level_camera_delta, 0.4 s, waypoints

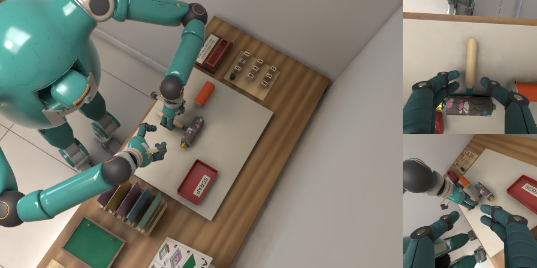R -52 1157 380, 37 70 61, 37 50 -79, 38, tips 0 -28 145, 12 27 147, -12 27 147. L 1 1340 515, 4 100 -3, 51 0 86, 38, tips 0 28 146, 12 -27 147, -12 -27 147. Base. Camera 1412, 7 94 32, 100 -7 0

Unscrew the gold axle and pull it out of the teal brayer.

R500500500512523520501t500500501i500500500m500500500 L509527496502500504497t500498500i500501500m500501500
